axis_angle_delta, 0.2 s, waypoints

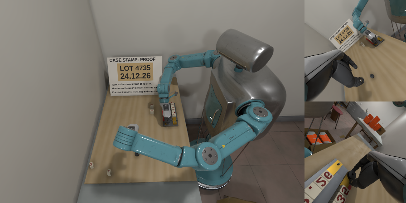R 409 -12 52, 0 0 -100, -5 100 0, 11, tips 8 27 124, 16 63 125, 7 44 64. L 587 259 261, -2 2 -100, -6 100 2, 21, tips 15 -22 125, 15 -72 126, 7 -43 74. Base. Camera 513 650 925, -1 -70 -72, -100 3 -1

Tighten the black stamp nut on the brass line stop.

right position: -0.1 -0.1 0.0; rotation: -0.70 0.68 0.23 0.4; gripper: 1.4; thumb: 0.1 -0.2 0.0; index: 0.1 0.2 0.0; middle: 0.0 0.0 0.1
left position: 0.0 0.0 0.0; gripper: 2.1; thumb: 0.0 0.0 0.0; index: 0.0 0.0 0.0; middle: 0.0 0.0 0.0
base: 0.0 0.0 0.0
